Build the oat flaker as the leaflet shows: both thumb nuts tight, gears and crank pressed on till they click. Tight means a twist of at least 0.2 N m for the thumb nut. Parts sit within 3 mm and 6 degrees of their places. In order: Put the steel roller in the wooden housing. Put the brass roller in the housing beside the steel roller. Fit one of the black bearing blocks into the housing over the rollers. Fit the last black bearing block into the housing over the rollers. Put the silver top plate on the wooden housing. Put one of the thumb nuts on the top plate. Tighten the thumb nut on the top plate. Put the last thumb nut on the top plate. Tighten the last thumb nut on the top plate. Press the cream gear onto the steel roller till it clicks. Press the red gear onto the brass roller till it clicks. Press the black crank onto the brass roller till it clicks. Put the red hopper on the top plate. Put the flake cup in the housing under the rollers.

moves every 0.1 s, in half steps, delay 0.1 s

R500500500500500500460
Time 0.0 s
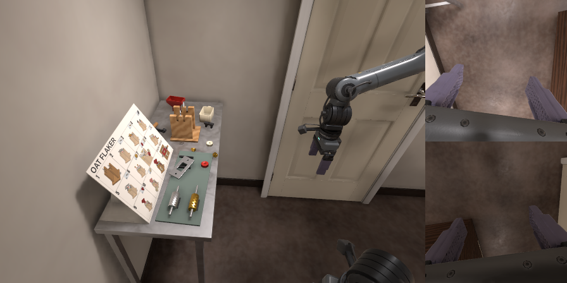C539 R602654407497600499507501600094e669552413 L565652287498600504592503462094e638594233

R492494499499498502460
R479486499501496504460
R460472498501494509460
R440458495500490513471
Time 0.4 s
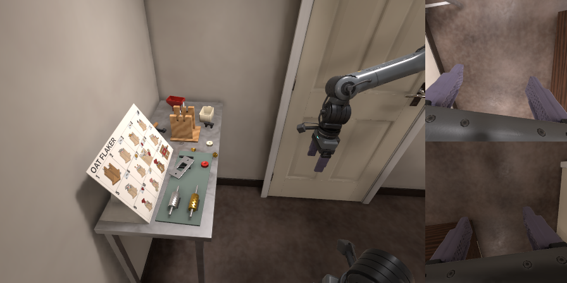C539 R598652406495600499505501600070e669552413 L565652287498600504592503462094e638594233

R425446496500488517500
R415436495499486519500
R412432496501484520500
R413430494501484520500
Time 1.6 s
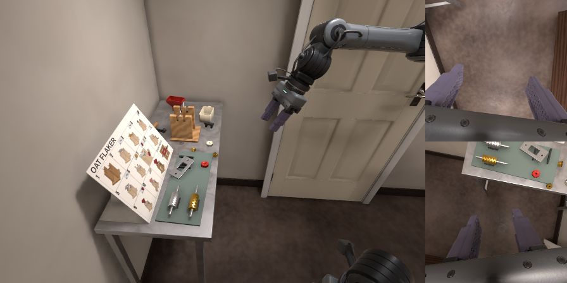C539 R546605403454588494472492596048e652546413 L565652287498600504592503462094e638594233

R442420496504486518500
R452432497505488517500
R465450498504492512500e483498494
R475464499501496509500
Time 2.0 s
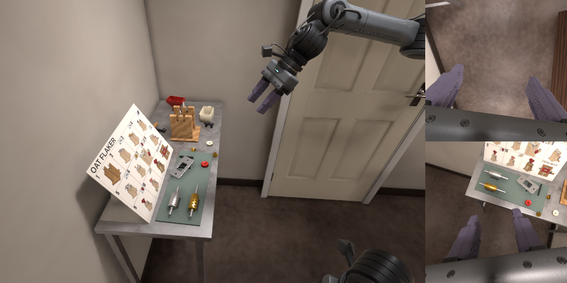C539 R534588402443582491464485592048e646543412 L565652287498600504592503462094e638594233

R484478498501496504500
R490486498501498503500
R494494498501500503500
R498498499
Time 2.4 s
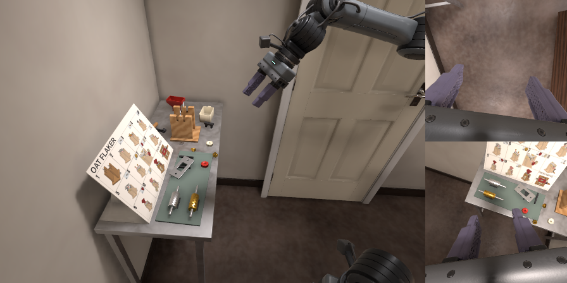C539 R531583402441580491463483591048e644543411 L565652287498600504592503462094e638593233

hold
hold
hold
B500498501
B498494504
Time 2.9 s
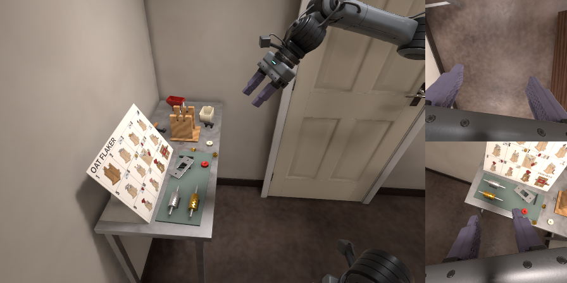C539 R531583402440580491463482591048e644543411 L565652287498600504592503462094e638593233

B497489509
B495483514
B494477518
B492472522
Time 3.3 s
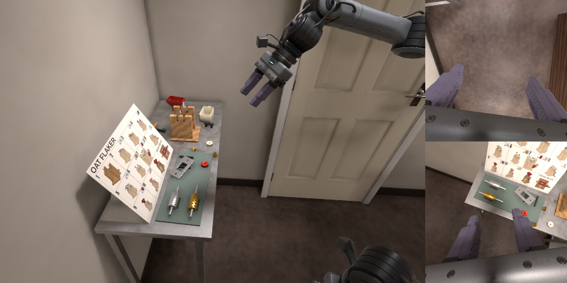C539 R529583403441580489460482590048e642543415 L567652289498600504594503465094e641594236

B491467526
B490462529
B489457533
B488453537
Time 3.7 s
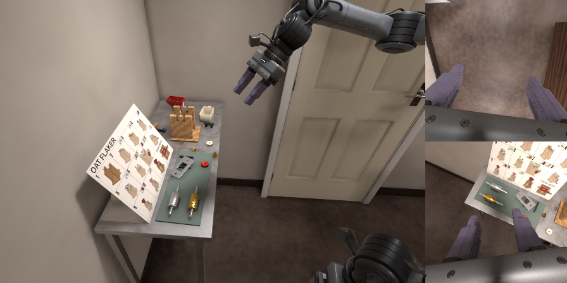C539 R524583405442580484453482586048e636543425 L571652295498600504596503473094e649594247

B487449540
B486445543
B486442545
B485438548
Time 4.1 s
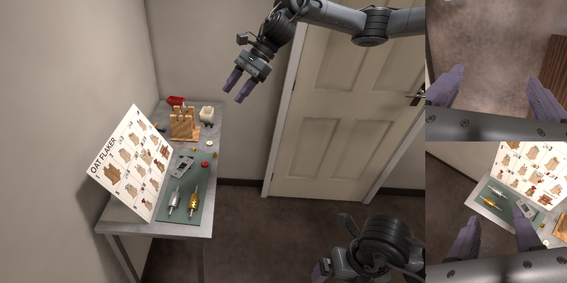C539 R516583407444580477442482580048e625543441 L577652303497600504599503485094e660594266

B485436550
B484434552
B484432552
B484430554
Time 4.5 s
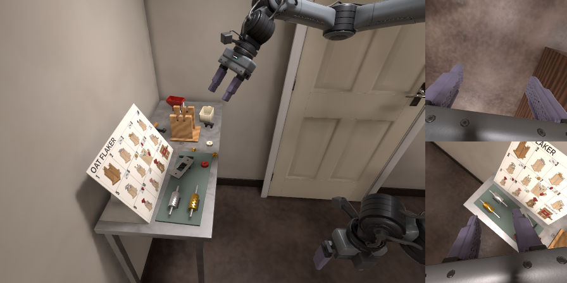C539 R506583408449580469430482570048e609543458 L582652315497600503600503501094e670594290

B484430554
B483430555
B483430555
B483430554
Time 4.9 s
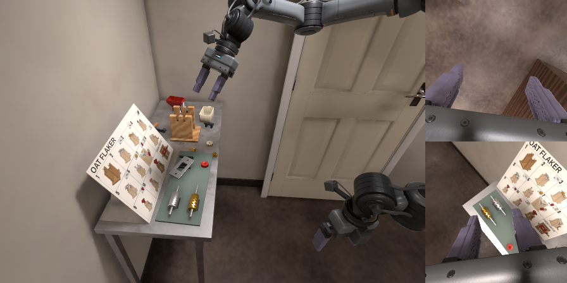C539 R495583408455580460420482557048e588543474 L585652329496600503598503518094e676594319

B484431553
B484433552
B484435551
B485436550
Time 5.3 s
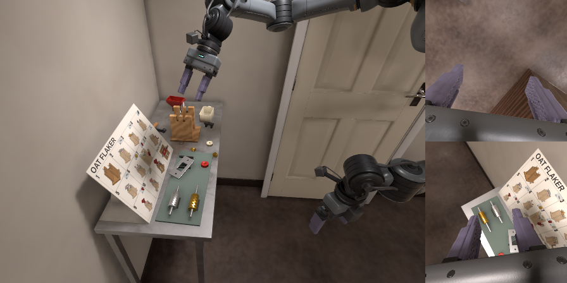C539 R484583406462580453411482543048e565543487 L586652343496600502594503534094e678594348

B485439547
B486443544
B487447542
B488451539
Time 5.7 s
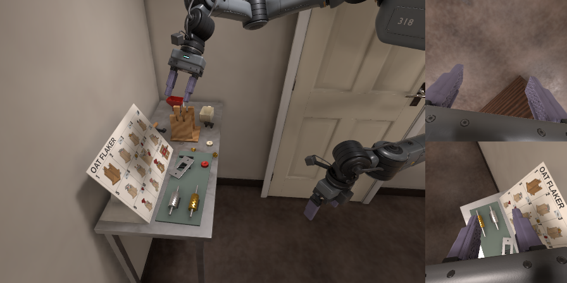C539 R475583403469580449406482530048e543543495 L585652355496600502588503547094e675593374

B488455535
B489459532
B490464528
B492469524
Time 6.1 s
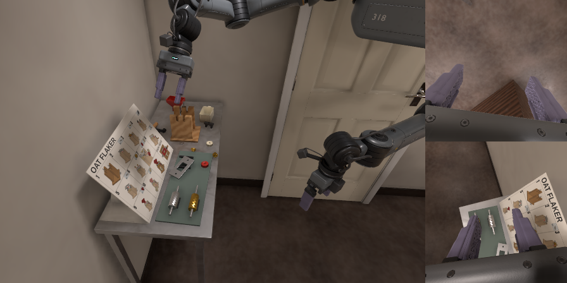C539 R469583399474580445404482520048e526543498 L584652364495600501583503556094e670594393

B493474520
B496481516
B500490512
B502498508
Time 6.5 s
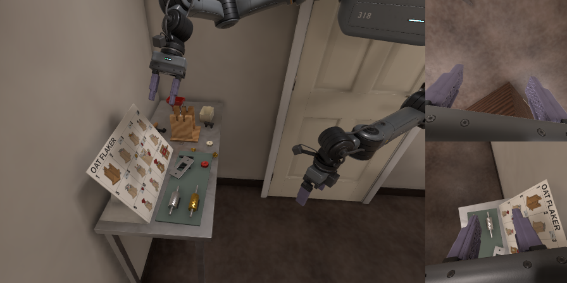C539 R466583397477580444403482514048e516543499 L582653368495600501580503560094e667593403

hold
hold
hold
hold
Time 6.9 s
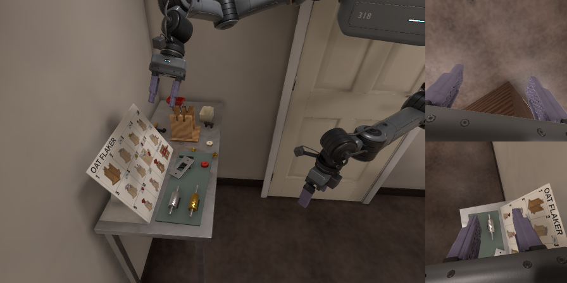C539 R466583395478580444402482513048e515543497 L583652367495600501579503561094e667593403

hold
hold
R500502500 L500504500
R500508500e500510500 L500510500e500510500
R500518500e500518500 L500516500e500518500
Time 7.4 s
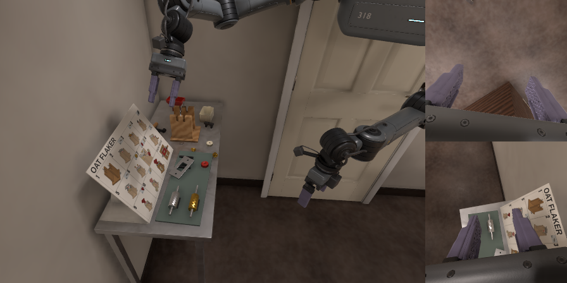C539 R466583395478580444402482513048e515543497 L583653367495600501579503561094e667593403

R500524500e500524500 L500522500e499524502
R500528500e500528500 L500528500e500530500
R500534500e500536500 L500536500e500536500
R500540500e500540500 L500540500e500540500
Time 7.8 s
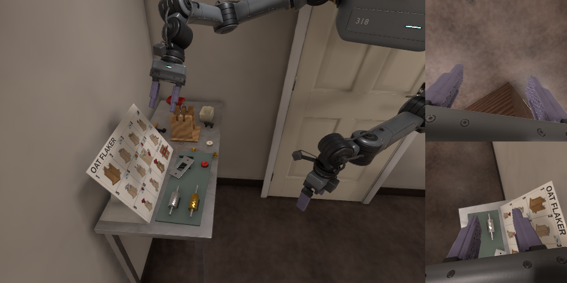C539 R466589395478580444402482513048e515548497 L583658367495600501579503561094e667599403

R500548500e502542501 L500546500e501542498
R500554500e501546503 L500552500e501542496
R500550500e502544501 L502550501e501542498
R500542500e500542500 L502542501e500542500
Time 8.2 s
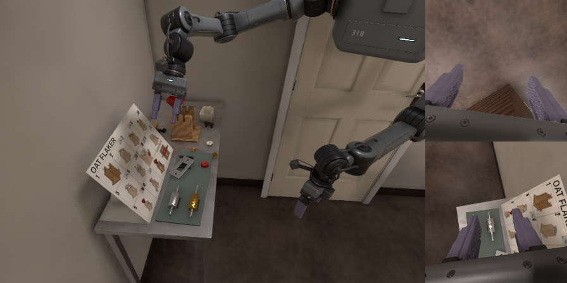C539 R466599395478580444402482513048e515558497 L583668367495600501579503561094e667608403

R500540500e500542500 L500540500e500542500
R500540500e500542500 L500542500e500542500
R500540500e500542500 L500542500e500542500
R500540500e500542500 L500542500e499542502
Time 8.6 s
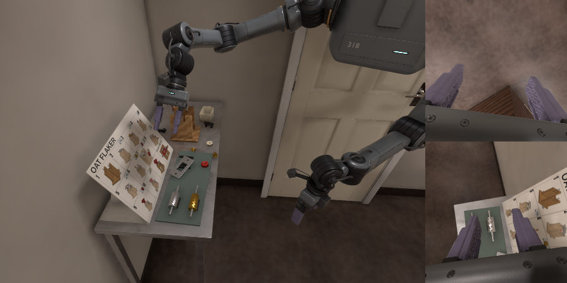C539 R466609395478580444402482513048e515567497 L583678367495600501579503561094e667617403

R500540500e500540500 L500538500e499542502
R500542500e500540500 L500540500e500542500
R500542500e500542500 L500544500e500542500
R500542500e500542500 L500542500e500542500
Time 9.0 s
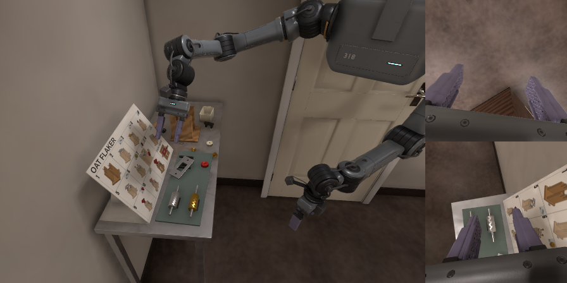C539 R466618395478580444402482513048e515576497 L583687367495600501579503561094e667626403

R500542500e500542500 L500542500e500542500
R500540500e500542500 L500540500e500542500
R500540500e500542500 L500538500e500542500
R500542500e500542500 L500542500e500542500
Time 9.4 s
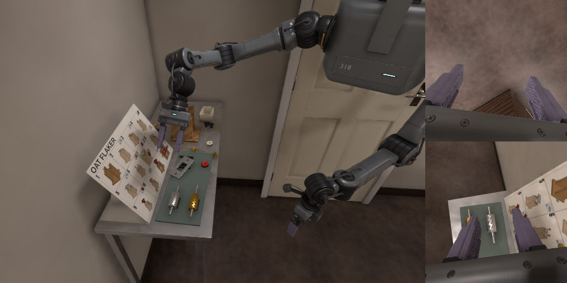C539 R466627395478580444402482513048e515586497 L583696367495600501579503561094e667636403

R500542500e500542500 L500542500e500542500
R500544500e500542500 L500542500e500542500
R500540500e500542500 L500540500e500542500
R500542500e500542500 L500542500e500542500
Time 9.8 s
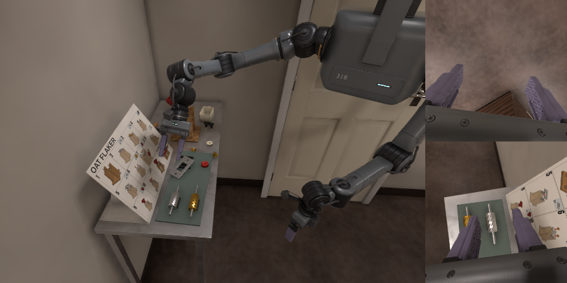C539 R466637395478580444402482513048e515595497 L583706367495600501579503561094e667645403

R500544500e500542500 L500544500e500542500
R500542500e500542500 L500542500e500542500
R500540500e500542500 L500540500e500542500
R500540500e500542500 L500540500e500542500
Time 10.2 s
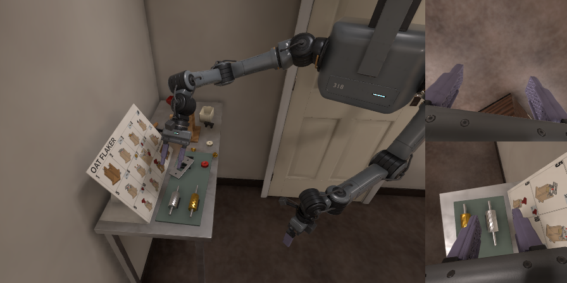C539 R466646395478580444402482513048e515604497 L583715367495600501579503561094e667654403

R500542500e500542500 L500542500e500542500
R500540500e500540500 L500542500e499542502
R500542500e500542500 L500542500e500542500
R500542500e500542500 L500542500e500542500
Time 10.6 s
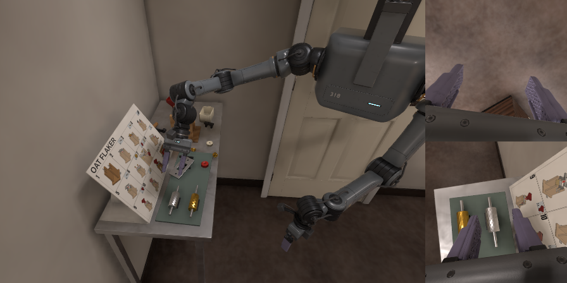C539 R466655395478580444402482513048e515614497 L583724367495600501579503561094e667664403

R502542501e500542500 L500542500e500542500
R500542500e500542500 L500542500e500542500
R500542500e500542500 L500540500e500542500
R500540500e500542500 L500540500e500542500
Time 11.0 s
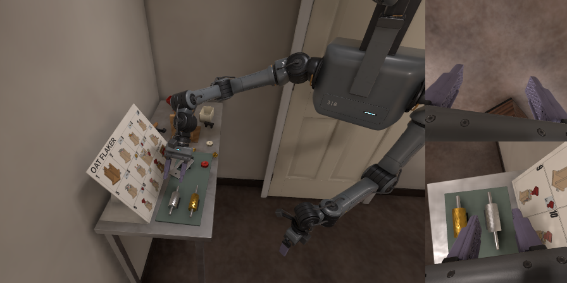C539 R466664395478580444402482513048e515623497 L583734367495600501579503561094e667673403

R500540500e500542500 L500540500e499542502
R500536500e500540500 L500538500e499542502
R500530500e499536497 L500530500e499540504
R500522500e498528499 L500522500e499532502
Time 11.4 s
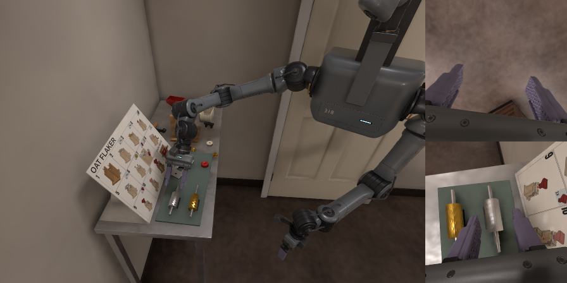C539 R466673395478580444402482513048e515632497 L583742367495600501579503561094e667682403

R500514500e500516500 L500514500e500518500
R500508500e500508500 L498508499e500508500
hold
hold
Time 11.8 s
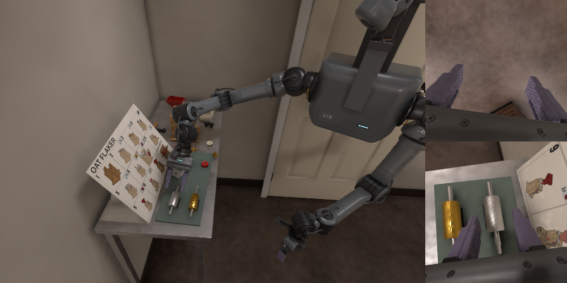C539 R466676395478580444402482513048e515636497 L583746367495600501579503561094e667687404

L500502500
hold
hold
R500512494
R500526487
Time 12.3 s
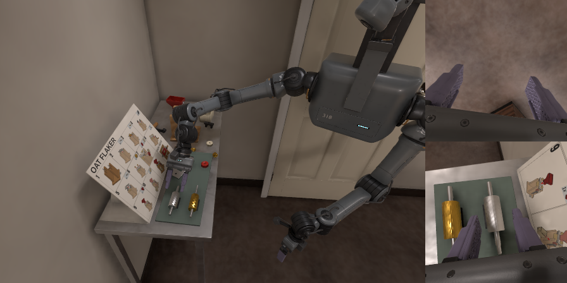C539 R466677395478580444402482513048e515637497 L583746367495600501579503561094e667687404

R499538480
R496546475
R496538477
R495526483
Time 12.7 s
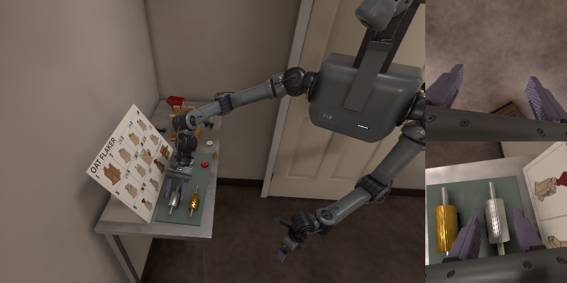C539 R466685390478580444402483513048e516640494 L583746367495600501579503561094e667687404

R496514492
hold
hold
R500500500500500500470
hold
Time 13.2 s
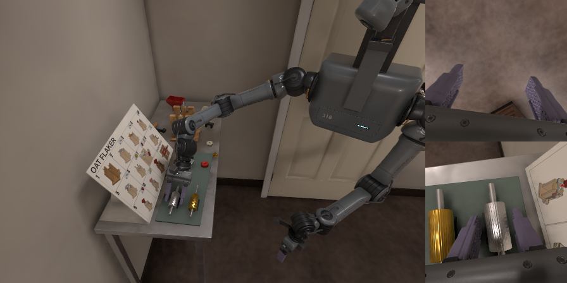C539 R465688388478580444402482513048e516641492 L583746367495600501579503561094e667687404

hold
hold
hold
hold
hold
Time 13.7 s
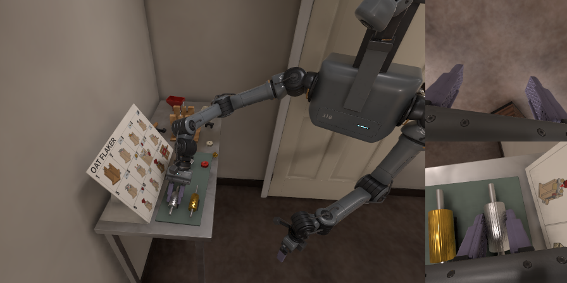C539 R465688388478580444402482513031e516641491 L583746367495600501579503561094e667687404

hold
R499486502
R500470506
R494448521
R492434544
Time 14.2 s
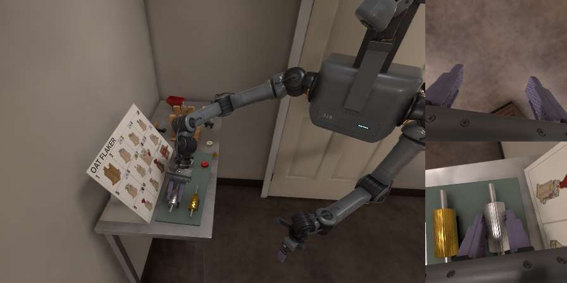C539 R466684389478580444402483513031e516640492 L583746367496600501579503561094e667687404

R491430565499498497500
R493432578
R493434585
R493434585501498498500
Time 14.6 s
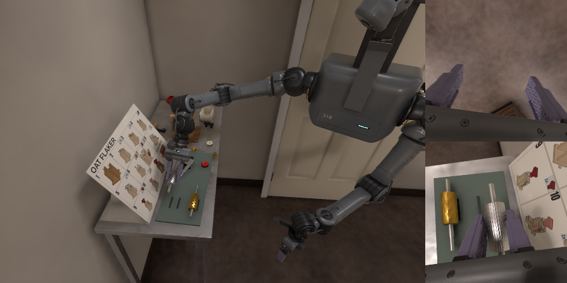C539 R464669404479580443402484512031e514632502 L583746367495600501579503561094e667687404

R491434584e507440569
R490434586e512432572
R490434586499500497500e519432571
R493434585e523424566
